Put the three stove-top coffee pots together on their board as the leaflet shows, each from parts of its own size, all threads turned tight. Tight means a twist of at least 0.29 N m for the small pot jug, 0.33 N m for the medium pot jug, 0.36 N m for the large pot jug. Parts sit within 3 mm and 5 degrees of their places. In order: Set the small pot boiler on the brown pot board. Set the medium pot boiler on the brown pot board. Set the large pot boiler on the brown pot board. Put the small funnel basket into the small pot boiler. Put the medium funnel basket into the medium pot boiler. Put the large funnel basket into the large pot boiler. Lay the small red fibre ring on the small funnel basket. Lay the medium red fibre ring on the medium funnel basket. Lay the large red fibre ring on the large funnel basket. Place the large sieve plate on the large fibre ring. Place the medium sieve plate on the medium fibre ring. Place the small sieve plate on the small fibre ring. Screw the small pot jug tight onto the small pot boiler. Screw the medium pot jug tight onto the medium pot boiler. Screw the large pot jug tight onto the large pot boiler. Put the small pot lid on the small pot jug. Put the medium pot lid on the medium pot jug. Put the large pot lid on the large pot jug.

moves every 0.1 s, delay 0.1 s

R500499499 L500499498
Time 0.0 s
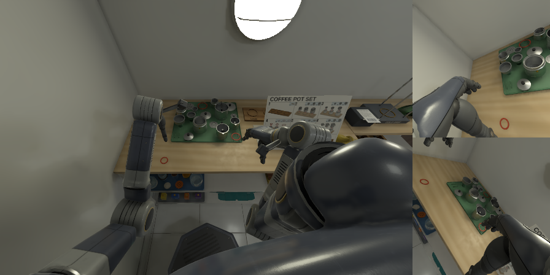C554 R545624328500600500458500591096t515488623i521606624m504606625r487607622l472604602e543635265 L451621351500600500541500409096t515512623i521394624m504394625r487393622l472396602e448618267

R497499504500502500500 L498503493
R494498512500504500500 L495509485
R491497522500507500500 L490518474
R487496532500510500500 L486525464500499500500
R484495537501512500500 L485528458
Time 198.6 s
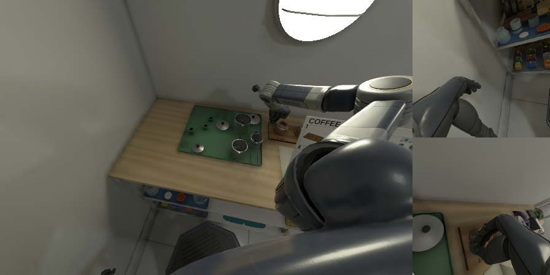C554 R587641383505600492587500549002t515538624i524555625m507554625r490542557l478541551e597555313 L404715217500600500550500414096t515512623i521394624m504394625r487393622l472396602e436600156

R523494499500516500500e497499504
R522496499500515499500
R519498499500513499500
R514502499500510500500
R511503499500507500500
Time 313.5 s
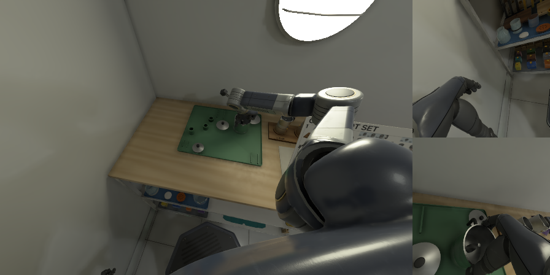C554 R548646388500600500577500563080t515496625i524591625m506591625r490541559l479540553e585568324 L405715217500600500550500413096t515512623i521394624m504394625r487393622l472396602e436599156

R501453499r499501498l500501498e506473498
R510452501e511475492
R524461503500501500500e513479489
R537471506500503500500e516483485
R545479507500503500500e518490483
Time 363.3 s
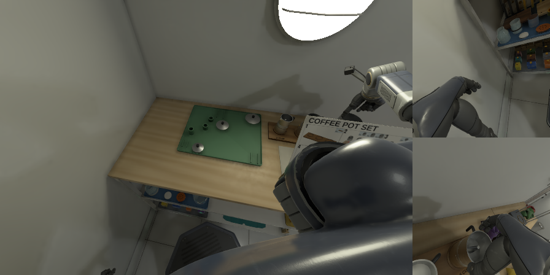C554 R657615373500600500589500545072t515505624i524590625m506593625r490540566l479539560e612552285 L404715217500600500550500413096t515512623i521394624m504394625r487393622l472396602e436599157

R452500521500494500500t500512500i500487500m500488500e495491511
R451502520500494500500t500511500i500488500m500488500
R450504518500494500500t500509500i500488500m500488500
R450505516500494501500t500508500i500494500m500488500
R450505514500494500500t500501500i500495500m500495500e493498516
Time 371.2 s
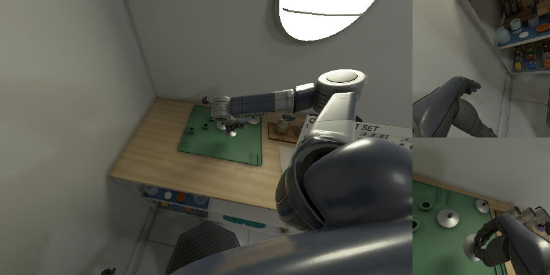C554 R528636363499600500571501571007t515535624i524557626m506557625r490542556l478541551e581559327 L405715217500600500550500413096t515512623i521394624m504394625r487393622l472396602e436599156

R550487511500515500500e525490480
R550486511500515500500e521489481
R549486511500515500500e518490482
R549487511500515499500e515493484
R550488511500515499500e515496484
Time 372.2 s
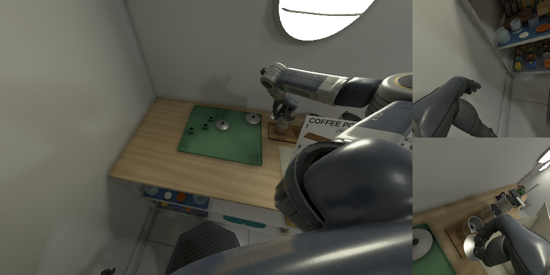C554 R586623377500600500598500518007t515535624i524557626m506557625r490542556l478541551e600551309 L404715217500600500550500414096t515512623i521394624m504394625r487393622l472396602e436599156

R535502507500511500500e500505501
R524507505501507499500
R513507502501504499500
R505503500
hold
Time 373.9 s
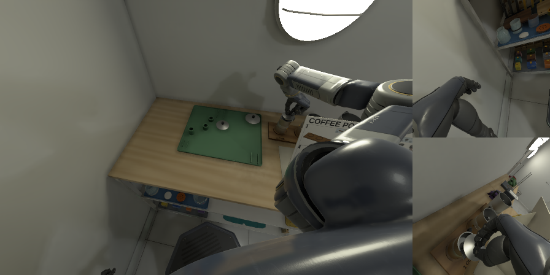C554 R600626381500600500600500503007t516534624i524557626m506556625r490543556l478541551e600555309 L404715217500600500550500413096t515512623i521394624m504394625r487393622l472396602e436599156

R502508503
R501508500
R500507499
R500505499
R500503499
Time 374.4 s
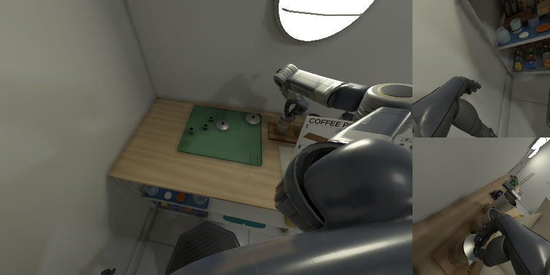C554 R602630383500600500600500503007t516534624i524557626m506556625r490543556l478541551e599558311 L404715217500600500550500413096t515512623i521394624m504394625r487393622l472396602e436599156

hold
hold
Rt501510497i498493497m500497499
Rt500504499i499498499m500499499
R499499499t500499500i500501500m500501500
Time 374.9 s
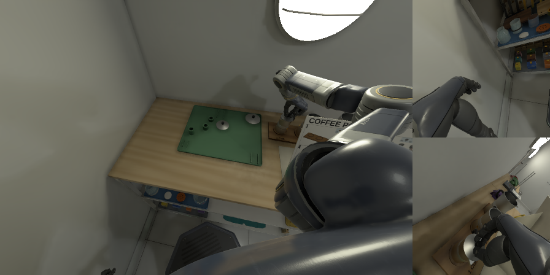C554 R602631383500600500600500503007t516534624i524557626m506556625r490543556l478541551e599558311 L404715217500600500550500413096t515512623i521394624m504394625r487393622l472396602e436599156

Rt500498500i500502500m500502500
Rt500497500i500503500m500503500
Rt500496500i500504500m500504500
Rt500493500i500509500m500508500r500499504l500500503
Rt500496500i500507500l500499503
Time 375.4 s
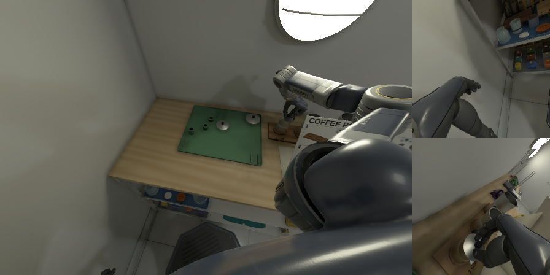C554 R602631383500600500600500503013t515531624i524560626m506559625r490543556l478541551e599558311 L404715217500600500550500413096t515512623i521394624m504394625r487393622l472396602e436599156

Rt500499500i500504499m500504500r500498507l501498506
Rr500499504l500499503
hold
R500497499r500500502l500500502
R500496499r500500502
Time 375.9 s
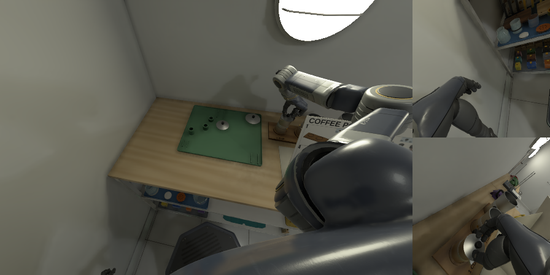C554 R602631383500600500600500503024t515527624i524567625m506566625r490541562l478540556e599558311 L404715217500600500550500413096t515512623i521394624m504394625r487393622l472396602e436599156

R500497499r500500502
R500498499r500500502l501500502
hold
hold
R498489499t500499500m500501500e500491499
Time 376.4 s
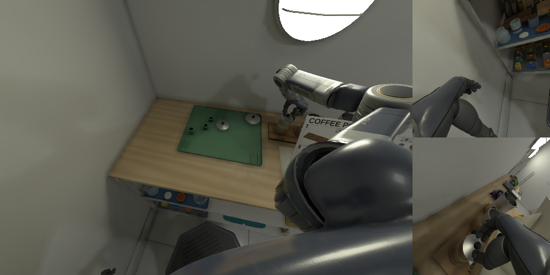C554 R602630383500600500600500503024t515528624i524567625m506566625r490541565l479539559e599558311 L404715217500600500550500413096t515512623i521394624m504394625r487393622l472396602e436599156

R493480500e498485501
R475482502
R457491504500499500500
R449499506
R449505507500498500500e478506522
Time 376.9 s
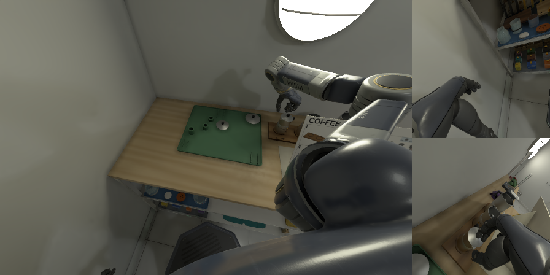C554 R589624385500600500600500504025t515527624i524567625m506567625r490541566l479539559e596554314 L404714217500600500550500413096t515512623i521394624m504394625r487393622l472396602e436599156

R450508507500497500500e476504521
R450509505500496500500
R450510505500494500500
R451512505500493500500
R451514506500492501500e471508518
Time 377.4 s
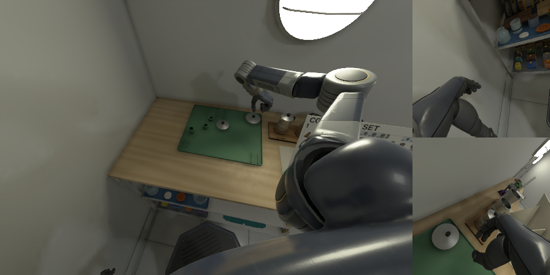C554 R561628389500600500599500512025t515527624i524567625m506567625r490541566l479539559e583557326 L405714217500600500550500413096t515512623i521394624m504394625r487393622l472396602e436599156

R452515506500491501500
R453517505500489500500
R454519505500488500500
R459520505501488500500
R466521503501489500500e475510507
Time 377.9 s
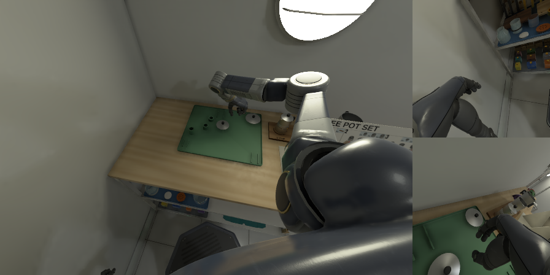C554 R535639392500600500595500531025t515527624i524567625m506567625r490541566l479539559e566564334 L405714217500600500550500413096t515512623i521394624m504394625r487393622l472396602e436599156

R477519502500492500500
R487516501500495501500
R495510500
hold
R501499499
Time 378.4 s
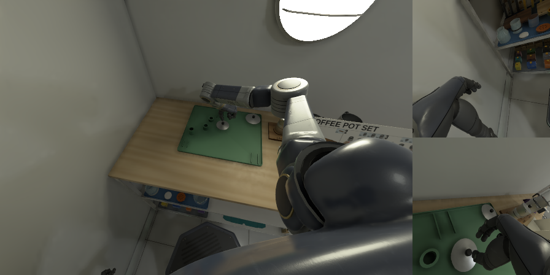C554 R526648393500600500591500541025t515527624i524567625m506567625r490541566l479539559e558569335 L405715217500600500550500413096t515512623i521394624m504394625r487393622l472396602e436599156

hold
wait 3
R502499499
hold
hold
hold
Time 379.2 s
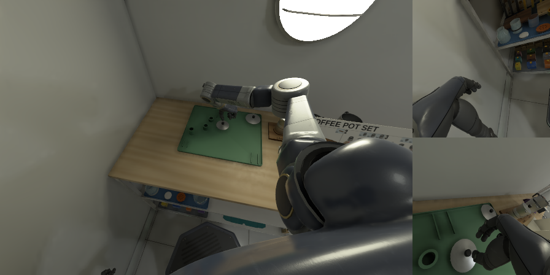C554 R526647393500600500591500541025t515527624i524567625m506567625r490541566l479539559e558569335 L405715217500600500550500413096t515512623i521394624m504394625r487393622l472396602e436599156

R493506498
R487513497
R490516497
R497515499
R500512499
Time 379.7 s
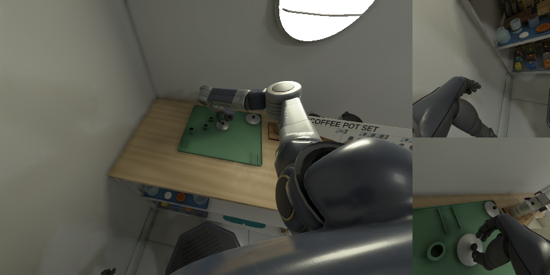C554 R522652393500600500591500541025t515527624i524567625m506567625r490541566l479539559e555573336 L405715217500600500550500413096t515512623i521394624m504394625r487393622l472396602e436599156

R501508499
R500504499
hold
hold
R501499499
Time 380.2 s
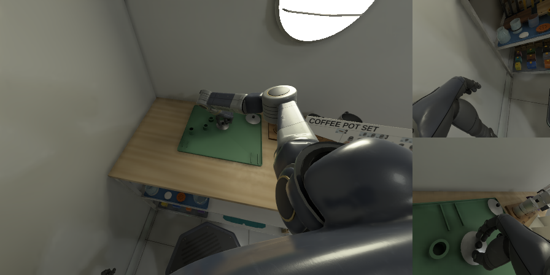C554 R522656393500600500591500541025t515527624i524567625m506567625r490541566l479539559e553575335 L405715217500600500550500413096t515512623i521394624m504394625r487393622l472396602e436599156

Rt500504500i500497500m500496500
Rt500505500i500496500m500495500
Rm500495500
Rt499504500i500496500m500495500
Rt499504500i500496500m500495500
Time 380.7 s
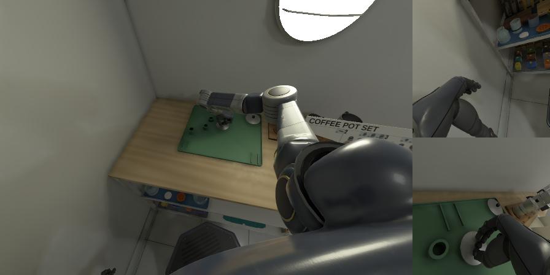C554 R522656393500600500591500541016t516531624i524563625m506562625r490541566l479539559e553575335 L405715217500600500550500413096t515512623i521394624m504394625r487393622l472396602e436599156

Rt500504500i500496500m500495500
Rt500505500i500496500m500494500
Rt500499500i500496501m500500499
Ri500495500m500500499
Rt500506498i499499499m500496498
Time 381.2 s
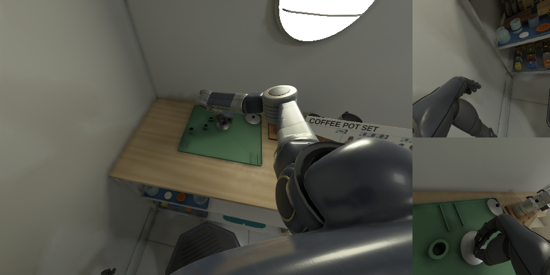C554 R522656393500600500591500541010t515533625i524558626m507558626r490541566l479539559e553575335 L405715217500600500550500413096t515512623i521394624m504394625r487393622l472396602e436599156

Rt501512497i499498498m499493498r500500498l500500498
Rt501515496i499498498r500500497
Rt501513497l501500497
Rt501511497i499495499m500494498r500500497
Rm500493497r500500497l501501498
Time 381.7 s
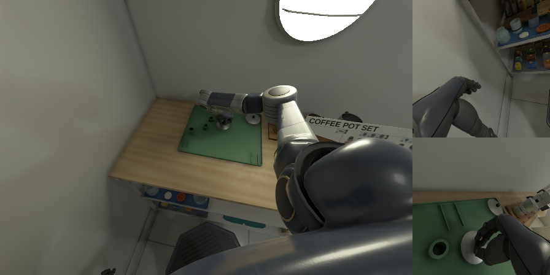C554 R522656393500600500591500541007t515536625i524559625m506557626r490541563l479540557e553575335 L405715217500600500550500413096t515512623i521394624m504394625r487393622l472396602e436599156

Ri499494498l500500498
Rt500510497r500500497l500500498
R500498499
R501488499r500501497l500501498e502491502
R504476499e509484501
R515465497500501500500e518479500
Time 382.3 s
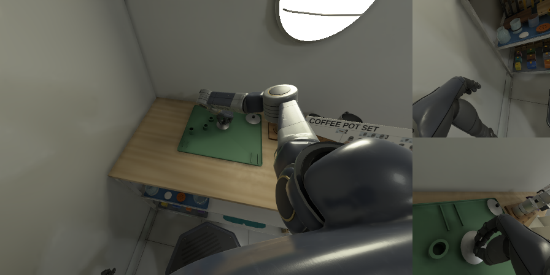C554 R522654393500600500591500541007t515535625i524558625m506557626r490541559l479540554e554573335 L405715217500600500550500413096t515512623i521394624m504394625r487393622l472396602e436599156

R525459494500503500500r500501498l500501498e528475496
R535461493500504500500e534477492
R541466492500504500500t500513496m500493497r500501499e537479488
R545471491500504500500t500514495i498494498m500492496r499501499e535481486
R547475491500505500500t499510496i499495498m500494497e535484483
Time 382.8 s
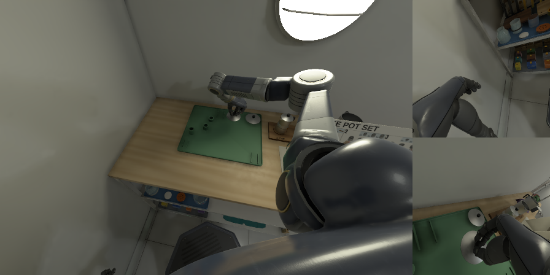C554 R537634390500600500593500536007t515535625i524558625m506557626r490542556l478542551e570561332 L405714217500600500550500413096t515512623i521394624m504394625r487393622l472396602e436599156

R548479490500505500500e533486481
R549481490499505500500t499510497r500501500e531486479
R550482490499506500500i499496499e529488478
R550483490500506500500e527489477
R550487489500505499500e525488475
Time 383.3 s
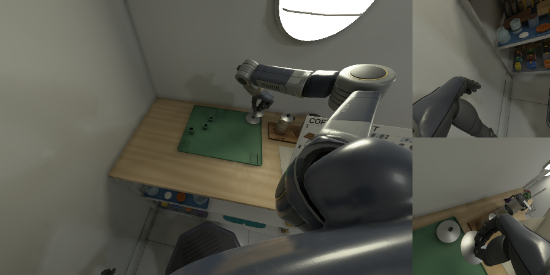C554 R564623385499600500596501527007t515535624i524557625m506557625r490543556l478542551e588553321 L405715217500600500550500414096t515512623i521394624m504394625r487393622l472396602e436599156

R551488489500505499500
R551488489500505500500
R552489490500506500500
R552492490500506500500t500512496i498495498m500493497e516494477
R552493490500505500500e514494478
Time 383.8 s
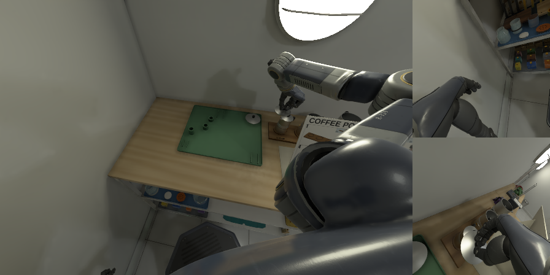C554 R592616380500600500599500517007t515535624i524558625m506557625r490543556l478542551e601549307 L404714217500600500550500413096t515512623i521394624m504394625r487393622l472396602e436599156

R552495489500505499500e512497480
R551497489500506499500m499493497e510500482
R547501490501505500500e509504485
R541505491501504500500e507505489
R529508493500503499500
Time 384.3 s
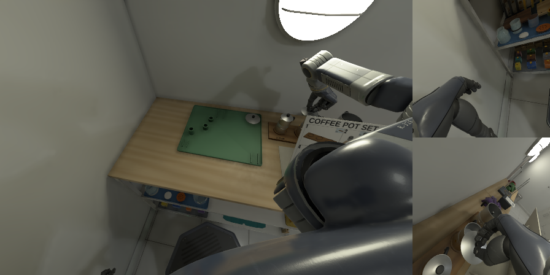C554 R620615375500600500600500507007t515535624i523558625m506557625r490543556l478542551e607548297 L404715217500600500550500413096t515512623i521394624m504394625r487393622l472396602e436599156

R517510496500502499500
R507507498t500510497
hold
R499499499
Ri500496499
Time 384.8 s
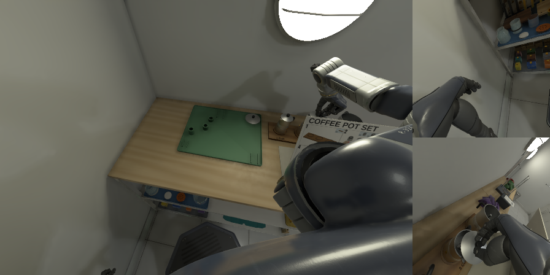C554 R629619373500600500600500504007t515535624i523558625m506557625r490543556l478542551e608551295 L404715217500600500550500413096t515512623i521394624m504394625r487393622l472396602e436599156

hold
hold
hold
R498499499
hold
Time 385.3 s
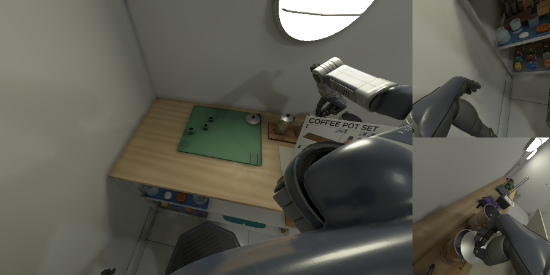C554 R629619373500600500600500504007t515535624i524558625m506557625r490543556l478542551e608551295 L404715217500600500550500413096t515512623i521394624m504394625r487393622l472396602e436599156

Rt499511497i499495498
hold
hold
R503502504t500512496m500492496
R505505508500501501500
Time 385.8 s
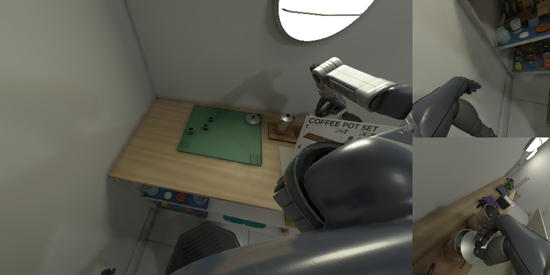C554 R629619373500600500600500504007t515535625i524557625m506557625r490543556l478542551e608551295 L404715217500600500550500413096t515512623i521394624m504394625r487393622l472396602e436599156

R504507507
R503508504
R501508501
R500507500t500513496i498495498
R500504499
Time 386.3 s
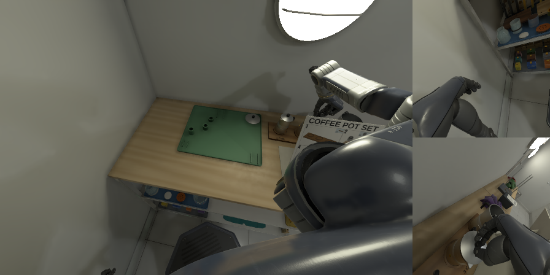C554 R631624376499600500600501503007t515535624i524557625m507556625r490543556l478542551e607554298 L404715217500600500550500413096t515512623i521394624m504394625r487393622l472396602e436599156

R500503499
hold
hold
hold
R499499499t500507498i500497499m500496498
Rt500499500i500499500m500499500
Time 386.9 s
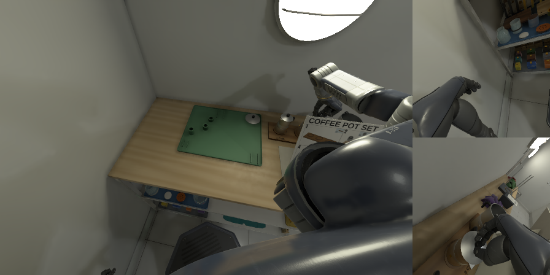C554 R631625376499600500600501503007t515535624i523558625m507556625r490543556l478542551e607555299 L404715217500600500550500413096t515512623i521394624m504394625r487393622l472396602e436599156

R499498499t500498500i500502500m500501500
Rt500497500i499503500m500503500
Rt500497500i500504500m500504500
Rt500494500i500507500m500509500r500499502l500499501
Rt500496500r500500504l501497503
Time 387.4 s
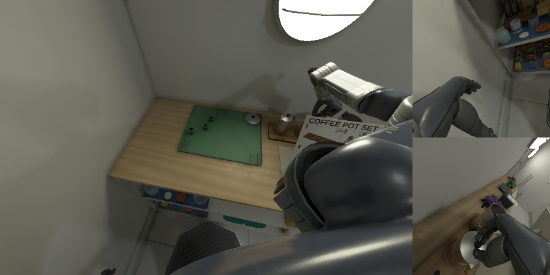C554 R631625376499600500600501503015t515531625i524561625m507560625r490543556l478542551e607555299 L404715217500600500550500413096t515512623i521394624m504394625r487393622l472396602e436599156

Ri500503500r500499504l501498505
Ri500501500r500497504l501499503
Rr500497504l500500502
Rr500499504l500500502
R500497499r500500504
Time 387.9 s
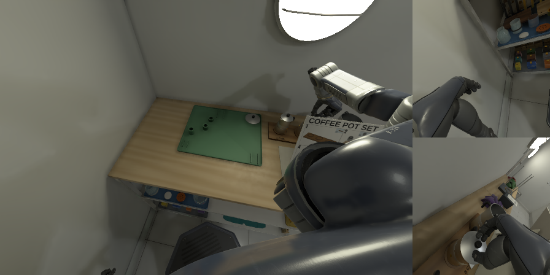C554 R631625376499600500600501503024t515527625i524566625m507567625r490540562l478539556e607555299 L404715217500600500550500413096t515512623i521394624m504394625r487393622l472396602e436599156

R500496499r500500502
Rr500500502l501500502
hold
hold
R498489499l500500501
R494480501500499500500l500500501e499487499
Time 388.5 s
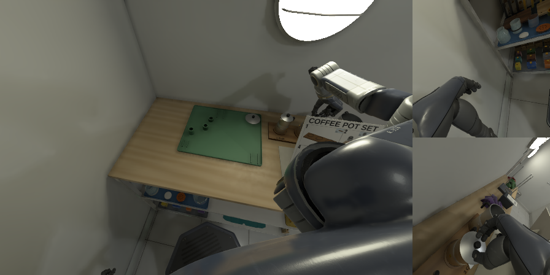C554 R631624376499600500600501503024t515527625i524566625m507567625r490540566l479539559e607555299 L404715217500600500550500413096t515512623i521394624m504394625r487393622l472396602e436599156

R480481508500497500500e495487506
R464489516500495500500e491493514
R456498519500495500500e488499520
R456504520500495500500e486502522
R457508519500494500500
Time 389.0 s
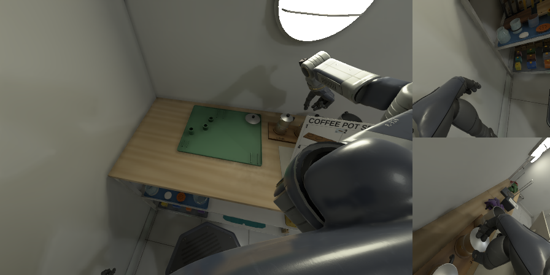C554 R618618383499600500600501509024t515527625i524566625m507567625r490540566l479539559e604551304 L404715217500600500550500413096t515512623i521394624m504394625r487393622l472396602e436599157

R457510519500494500500
R457513518500495500500
R459515518501495500500
R460518517501495500500e479509522
R461520517500495500500
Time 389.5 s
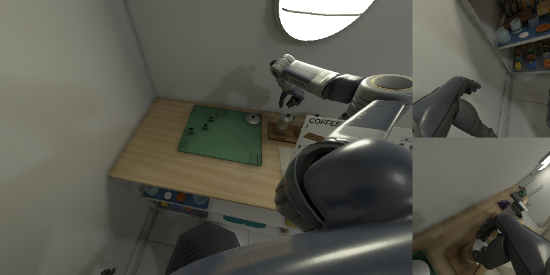C554 R594624393500600500598500519024t515527625i524566625m507567625r490540566l479539559e594556316 L404715217500600500550500413096t515512623i521394624m504394625r487393622l472396602e436599156

R462523516500495500500
R465526515500496500500
R472529512501496500500
R479529508501497500500
R488524504
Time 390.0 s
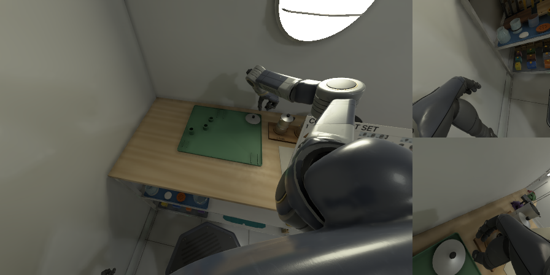C554 R575639402500600500596500528024t515527625i524566625m507567625r490540566l479539559e581564326 L405715217500600500550500413096t515512623i521394624m504394625r487393622l472396602e436600156

R494519502e490508504
R498510500e495502502
Re498501502
R500499499
R500499499500499500500
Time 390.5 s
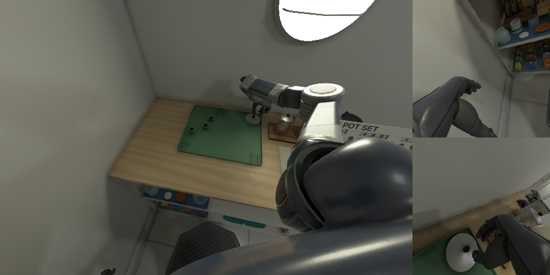C554 R571647404500600500596500528024t515527625i524566625m507567625r490540566l479539559e577569328 L405715217500600500550500413096t515512623i521394624m504394625r487393622l472396602e436599156

hold
R499500500
R494505503
R490512505
R492515504
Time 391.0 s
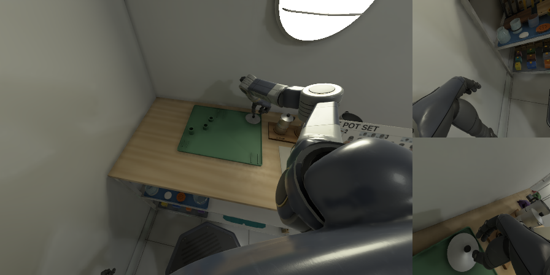C554 R570648404500600500596500529024t515527625i524566625m507567625r490540566l479539559e575569329 L404714217500600500550500413096t515512623i521394624m504394625r487393622l472396602e436599156

R497515501
R500512499
R500508499
hold
R500501499
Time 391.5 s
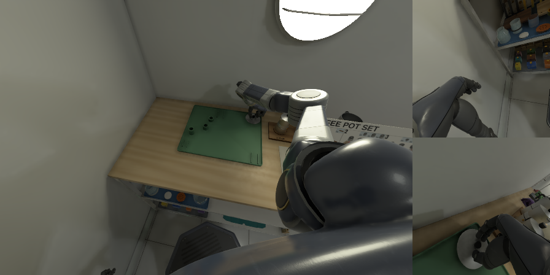C554 R568655406500600500596500529024t515527625i524566625m507567625r490540566l479539559e571574330 L405714217500600500550500413096t515512623i521394624m504394625r487393622l472396602e436599156

hold
hold
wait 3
R501498499
hold
hold
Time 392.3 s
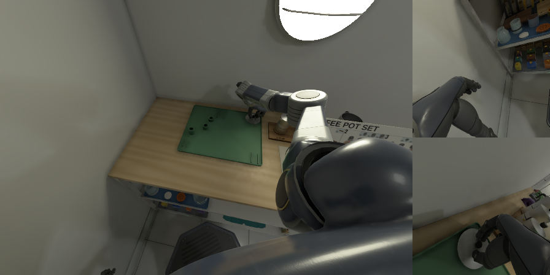C554 R568656406500600500596500529024t515527625i524566625m507567625r490540566l479539559e571575330 L405714217500600500550500413096t515512623i521394624m504394625r487393622l472396602e436599156

hold
Rt500506500i500496501m500495500
hold
Rt500506500i500495500m500494500
Rt500506500i500493500m500494500
Rt500505500i500493500m500494500
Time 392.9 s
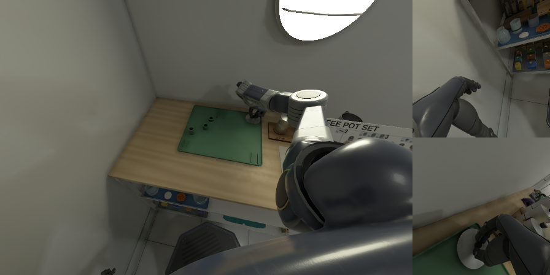C554 R569656406500600500596500529013t515533625i524562626m507561626r490540566l479539559e571575330 L405714217500600500550500413096t515512623i521394624m504394625r487393622l472396602e436599156

Rt500506500i500494500m500494500
Rt501505498i499497498m499498498
Rt501511496i499496497m499496497r500500498l500500498
Rt502516494i498493497m499494496r500500497l501500497
hold
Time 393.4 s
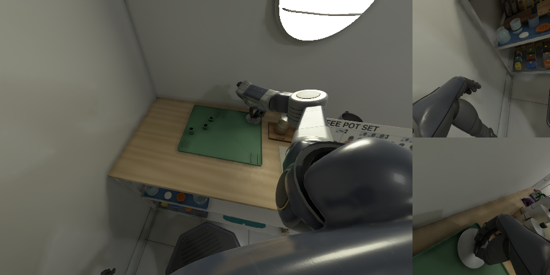C554 R569656406500600500596500529008t515536625i524559625m506558625r490540565l478539558e571575330 L405714217500600500550500413096t515512623i521394624m504394625r487393622l472396602e436599156

Ri498491497r500500497l501501497
Rr500500497
Rt501514495l500500498
Rr500500497l500500498
hold
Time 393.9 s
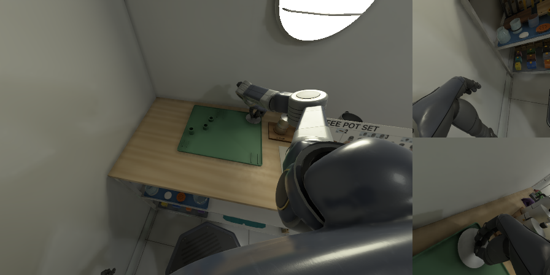C554 R569656406500600500596500529007t515536624i524558626m506558625r490540561l479540555e571575330 L405714217500600500550500413096t515512623i521394624m504394625r487393622l472396602e436599156

Rr500501497l500501498
Re500507499
Re501513497
Rr500501498l500501499e501514496
hold
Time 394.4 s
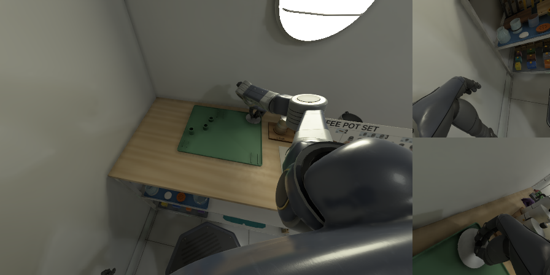C554 R569656406500600500596500529007t514536624i524558626m506558625r490541558l478541552e571578329 L405715217500600500550500413096t515512623i521394624m504394625r487393622l472396602e436599156

hold
Rr499501499l500501499
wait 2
R500488499
R500475499
R502461498
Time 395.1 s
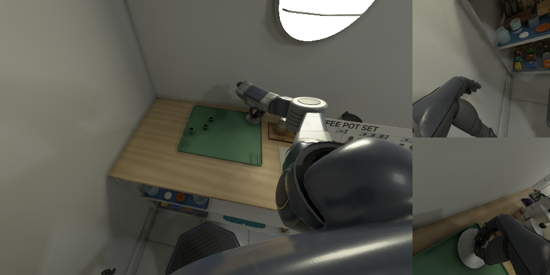C554 R568654406500600500596500529007t514536624i524558626m506558625r490542556l478542551e572579328 L405715217500600500550500413096t515512623i521394624m504394625r487393622l472396602e436599156

R504452495500501500500
R510449490
R517453484500501500500e526474488
R524459478500502500500
R530465474499503500500
